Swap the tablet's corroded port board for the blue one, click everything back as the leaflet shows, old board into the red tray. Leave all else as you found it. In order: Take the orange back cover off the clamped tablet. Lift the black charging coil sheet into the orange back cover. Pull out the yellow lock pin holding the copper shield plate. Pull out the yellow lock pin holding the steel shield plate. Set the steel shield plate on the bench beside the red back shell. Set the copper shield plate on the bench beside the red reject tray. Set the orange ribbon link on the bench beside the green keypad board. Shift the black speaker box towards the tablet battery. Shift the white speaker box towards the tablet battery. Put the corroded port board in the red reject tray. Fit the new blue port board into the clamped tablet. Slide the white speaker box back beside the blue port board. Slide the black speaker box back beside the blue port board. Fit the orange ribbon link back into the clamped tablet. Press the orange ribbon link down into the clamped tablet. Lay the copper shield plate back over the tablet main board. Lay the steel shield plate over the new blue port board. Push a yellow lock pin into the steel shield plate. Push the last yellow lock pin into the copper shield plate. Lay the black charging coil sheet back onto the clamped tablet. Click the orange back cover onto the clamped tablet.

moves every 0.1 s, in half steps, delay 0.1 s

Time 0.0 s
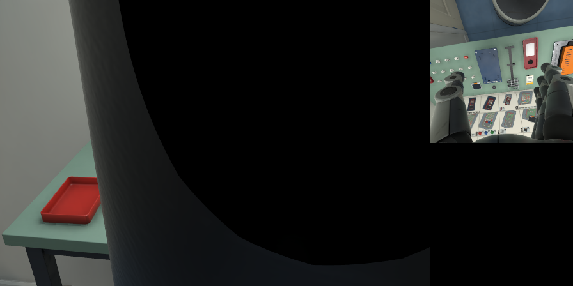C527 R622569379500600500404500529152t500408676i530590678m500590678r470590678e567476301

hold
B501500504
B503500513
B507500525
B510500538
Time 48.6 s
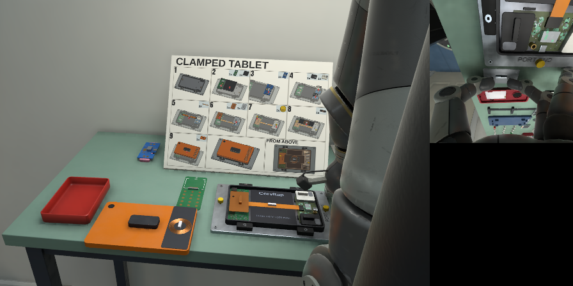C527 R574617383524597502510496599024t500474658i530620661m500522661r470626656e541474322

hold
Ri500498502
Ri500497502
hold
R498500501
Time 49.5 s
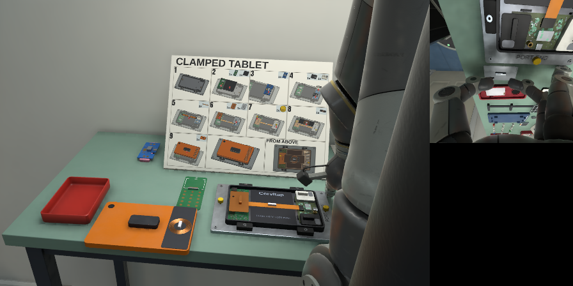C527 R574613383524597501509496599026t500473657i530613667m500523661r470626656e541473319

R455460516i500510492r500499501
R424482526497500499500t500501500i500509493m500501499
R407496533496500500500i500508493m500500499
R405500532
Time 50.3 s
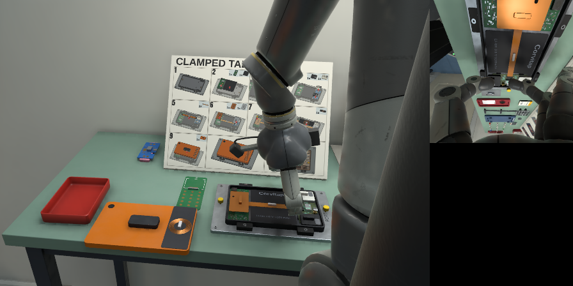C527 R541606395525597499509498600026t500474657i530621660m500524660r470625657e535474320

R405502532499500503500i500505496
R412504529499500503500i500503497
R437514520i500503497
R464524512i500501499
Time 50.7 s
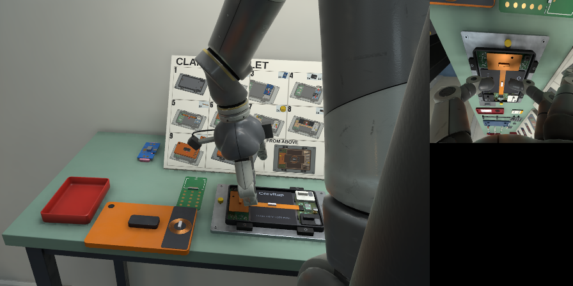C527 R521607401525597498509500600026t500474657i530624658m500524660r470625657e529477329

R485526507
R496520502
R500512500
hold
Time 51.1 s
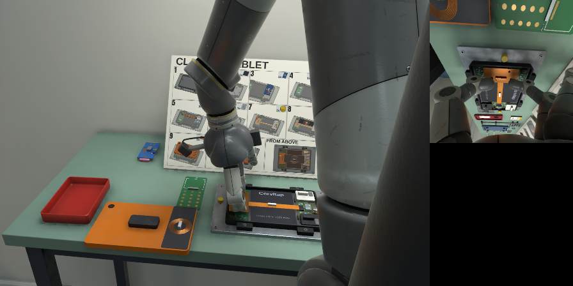C527 R518612402524597498509500600026t500474657i530625657m500524660r470625657e526479334

hold
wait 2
Rt500505500m500495500
hold
R500498500m500495500
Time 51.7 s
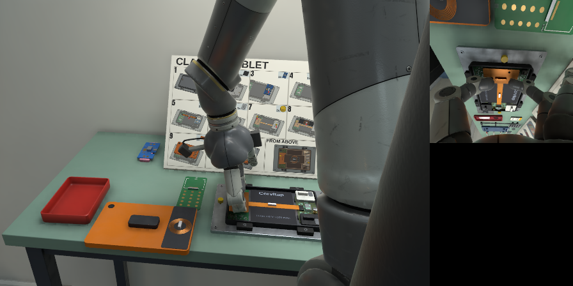C527 R518612403524597498509499600025t500475657i530625657m500523660r470625657e525479334

Rt500503500m500495500
Rt500498500m500495500
Rm500495500
Rt500504498i500497503m500492496r500497503
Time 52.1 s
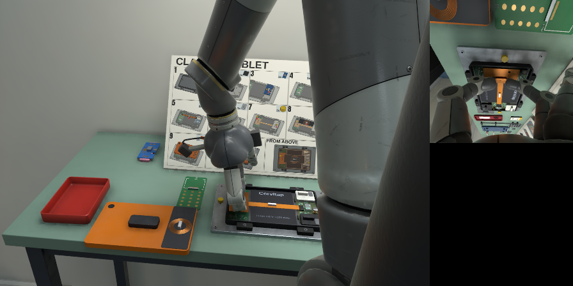C527 R518612403524597498509499600016t500478658i530625657m500518661r470625657e526479334

Rt500510495i500493506m500485490r500493506
Rt500515492i500493506m500478485r500493506
Ri500492506r500492506
Rt500516492i500492506m500476485r500492506
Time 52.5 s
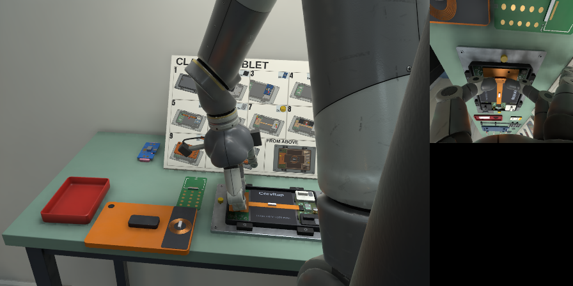C527 R518612403524597498509499600016t500478658i530620661m500517661r470620661e526479334

Ri500492506r500492506
Ri500492505r500492505
Ri500492505m500475484r500492505
Ri500492505r500492505
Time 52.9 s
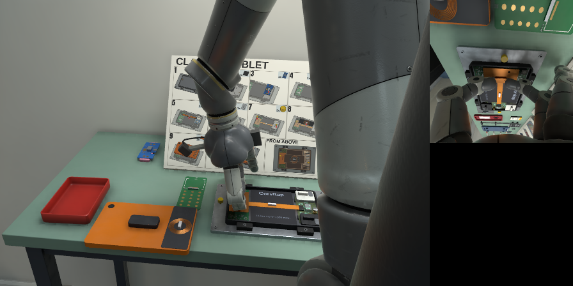C527 R518612403524597498509500600016t500478658i530611668m500517661r470611668e526479334

R500500500i500492505r500492505
R500498500i500493504r500492504
R500494500
R500492500
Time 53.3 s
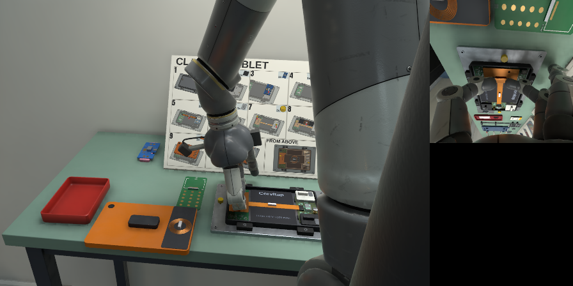C527 R518611403524597498509500600016t500478658i530601674m500517661r470601674e526479334

R500490500500500500500i500498501r500496502
R501492502
R501494502
hold
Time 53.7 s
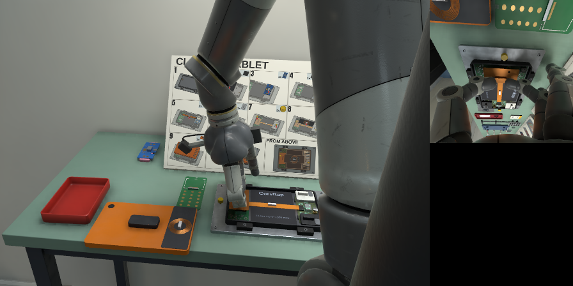C527 R518610403524597498509500600016t500478659i530598675m500517661r470596676e526478333

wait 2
Ri500512493r500514492
Ri500514492
Ri500514492r500514492
Ri500513491r500513491
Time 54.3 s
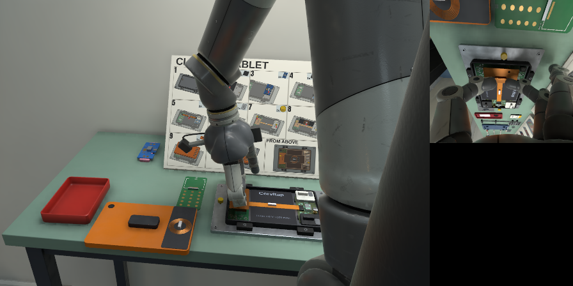C527 R518609403524597498509500600015t500478659i530607671m500517661r470604672e526478333

Ri500509493r500513491
Rr500512491
Ri500505496r500509493
Rr500507494
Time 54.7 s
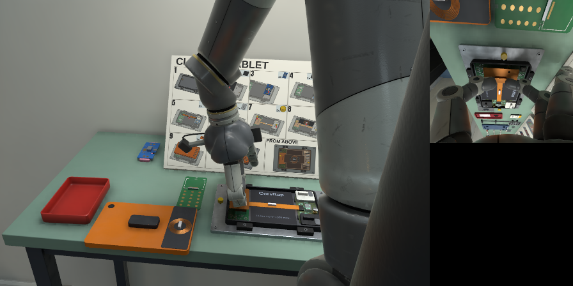C527 R518609403524597498509500600015t500478659i530618663m500517661r470619662e526478333

hold
hold
R500494500t500510495m500484491
R500486500i500502498
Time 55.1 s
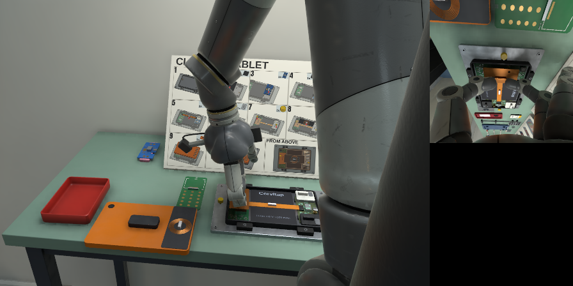C527 R518609403524597498509500600015t500478659i530621660m500517661r470625656e526478333

R494478501
R482476504
R452484511i500502498
R421494518t500507496i500502498m500488494
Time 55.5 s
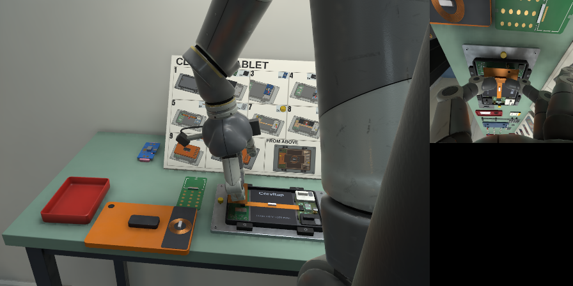C527 R516605403524597498509500600015t500478659i530620661m500517661r470626656e527477331

R403500524
R399502524502500499500
R399502524e463524539
R396500523
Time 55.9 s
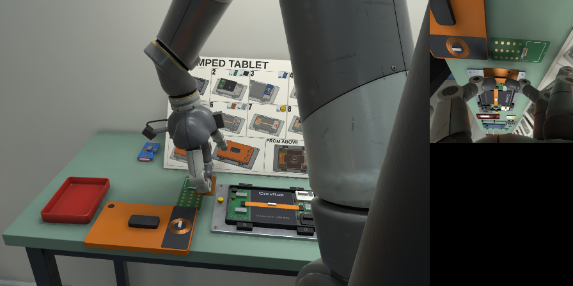C527 R496605408525597499509499600016t500478659i530618663m500517661r470626656e519481338

R397500525
R396500523
R397500525503500501500
R401504525
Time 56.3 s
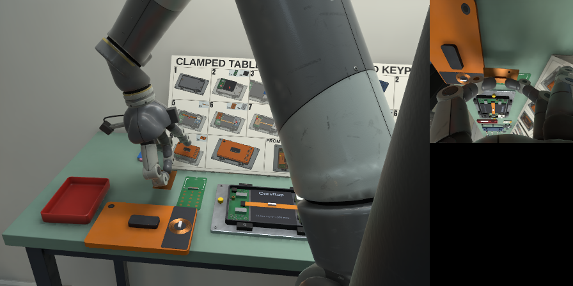C527 R473605413525597499509499600016t500478659i530618663m500517661r470626656e509488346

R417518520
R437534515
R467546509
R490548502
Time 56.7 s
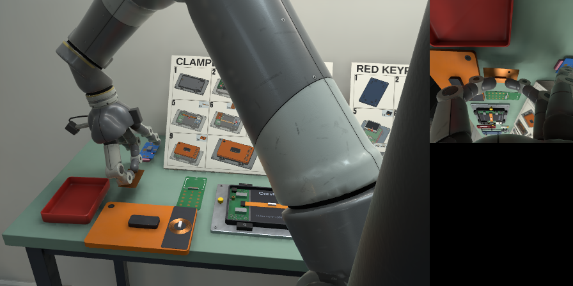C527 R455608418525597499510498600016t500478659i530618663m500517661r470626656e498498353

R502538499
R502526499
R500514500
hold
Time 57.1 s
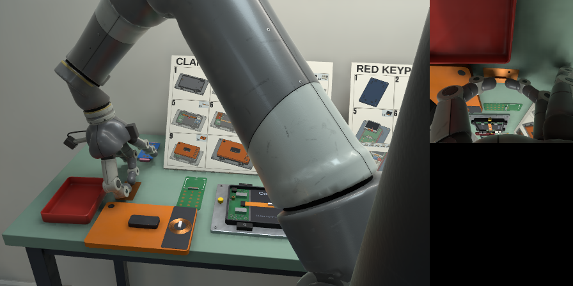C527 R454617418525597500510498600016t500478658i530618663m500517661r470626656e495501356

hold
Rt500504498i500501499m500494497
Rt500500501i500501500m500499500
Rt500498500m500501500
Rt500497500i500501499m500503500
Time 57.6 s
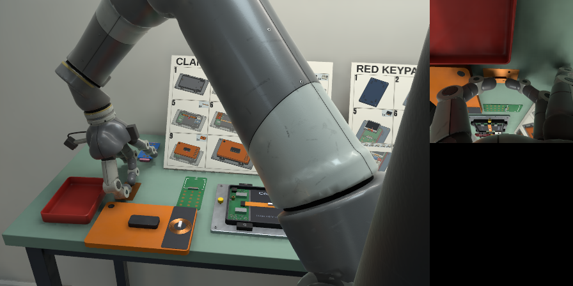C527 R454617418524597500510498600016t500478658i530617663m500517661r470626656e495501356

R502500499t500496500i500503498m500505500
Rt500498500i500504497
Ri500498501m500502500
Ri500499500m500501500
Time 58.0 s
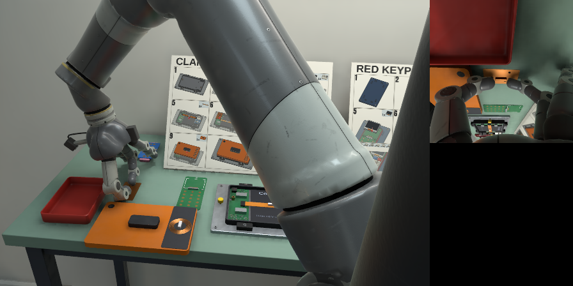C527 R454617418524597500509498600023t500475659i530621660m500521661r470626656e495501355

Rt500501499i500502498m500500499r500499501
Rt500501500i500502499
R500492500t500501500i500504497
R500480500
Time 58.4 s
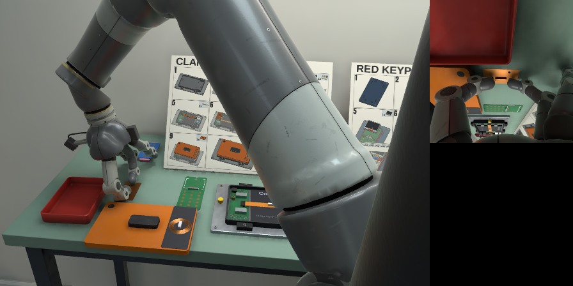C527 R454617418524597500509498600023t500475658i530622659m500522661r470625656e495501356

R502462499i500502498
R508448499
R532452494501500502500i500501499
R570472486501500506500
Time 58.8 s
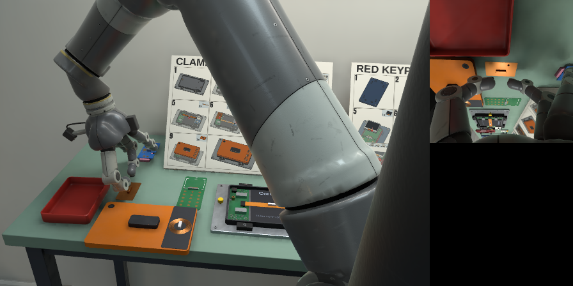C527 R454610418524597500509498600022t500476658i530624658m500522660r470625657e497498353

R597490480500500509500
R603496480500500509500
R600498479499500507500
R602500478499500507500
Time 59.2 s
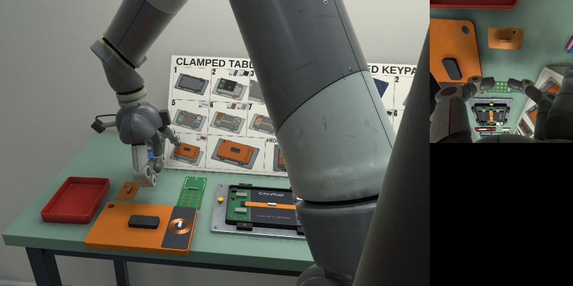C527 R473606414518598501509498600022t500476658i530625657m500522660r470625657e511487346

R602500478498500510500
R603500480498500510500
R603498480499502507500
R603498480499502507500
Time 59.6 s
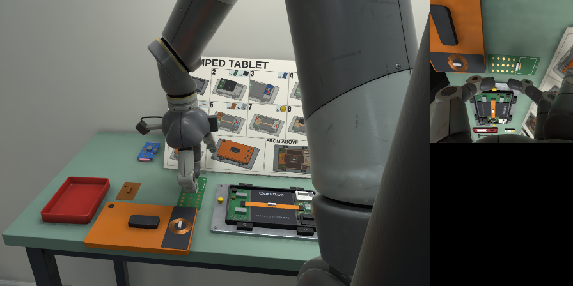C527 R495606409511599500509499600022t500476658i530625657m500522660r470625657e523480337

R602500478500500509500
R603500480500500509500
R600500479499500507500
R598500480499500507500
